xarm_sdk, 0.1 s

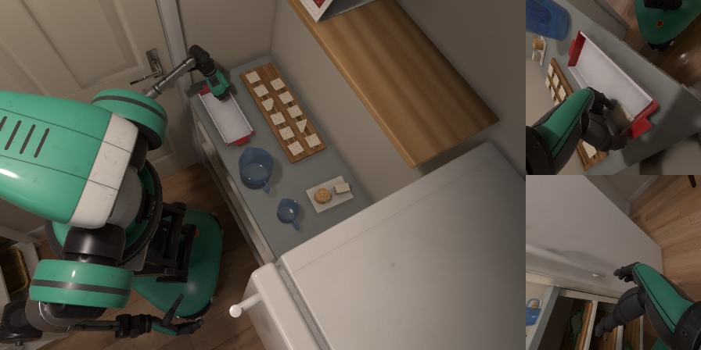R 186 -235 766, 68 73 -11, 66 -67 -36, 96, tips 15 -12 123, 21 106 124, 4 106 125, -13 107 122, -28 104 102. L 170 625 875, 9 52 -85, -50 76 41, 39, tips 15 -10 125, 14 -84 126, 6 -44 74, -10 -40 66, -21 -39 60. Base. Camera 348 -225 2089, 3 37 -93, 99 9 7
right.set_servo_cartesian([185.9, -234.9, 766.4, -107.4, -68.1, -26.8])
right.set_gripper_position(850)
right.move_thumb(15.0, -12.1, 123.1)
right.move_index(21.1, 105.7, 124.2)
right.move_middle(4.0, 106.3, 125.3)
right.move_ring(-12.5, 106.7, 121.6)
right.move_little(-28.1, 104.4, 102.2)
left.set_servo_cartesian([170.4, 624.7, 874.8, 154.4, 19.4, -155.7])
left.set_gripper_position(344)
left.move_thumb(15.1, -9.9, 124.7)
left.move_index(14.4, -83.8, 125.8)
left.move_middle(6.0, -43.8, 73.8)
left.move_ring(-9.6, -39.9, 66.1)
left.move_little(-21.1, -38.9, 59.9)
base.move(0.0, 0.0, 0.0)

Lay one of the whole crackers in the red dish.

right.set_servo_cartesian([186.0, -234.9, 766.5, -107.5, -68.1, -26.7])
left.set_servo_cartesian([169.1, 626.1, 880.7, 154.3, 19.3, -155.7])
left.set_gripper_position(339)
left.move_thumb(14.9, -9.6, 124.7)
left.move_index(15.0, -83.3, 125.3)
left.move_middle(6.0, -43.9, 73.5)
left.move_ring(-9.7, -40.0, 65.8)
left.move_little(-21.2, -39.3, 59.6)
base.move(0.0, -0.1, 0.0)
